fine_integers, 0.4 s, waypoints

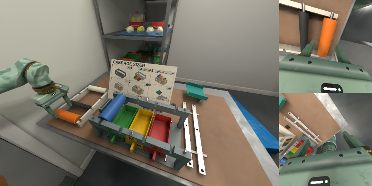R 453 -331 313, 0 0 -100, -50 -87 0, 110. L 371 494 100, 0 -1 -100, -100 1 0, 68. Base. Head 18 39. Camera 193 27 460, 74 24 -63, 31 -95 0
45316,-33127,31332,-30315,8125,53,11000,37053,49404,9975,22080,-22281,38,6779,0,0,0,3150,6795

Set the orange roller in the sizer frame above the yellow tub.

45334,-33148,31319,-30316,8124,52,11000,37044,49559,4514,22155,-22362,-46,6779,-4,2,2,3151,6793
